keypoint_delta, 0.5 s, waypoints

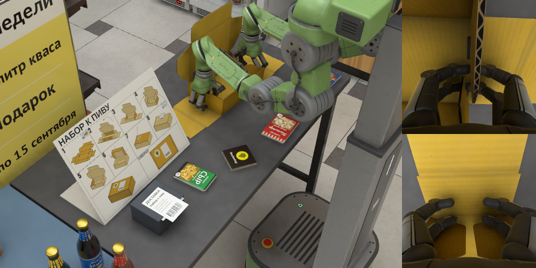R 193 1290 1677, 0 100 0, 76 0 -65, 46, tips 19 -31 130, 18 31 130, -18 31 130, -18 -31 130. L 14 1301 1480, -1 100 1, -65 0 -76, 0, tips 19 10 127, 18 -3 127, -18 -16 127, -18 1 127. Base. Camera 1298, 0 70 71, 100 0 0

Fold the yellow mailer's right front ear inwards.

R461503455495499502501499496t500500501i500500500m500500500r500499500 L500515500503500499503500499t500494499i500508498m500507498r500494497 B500500500
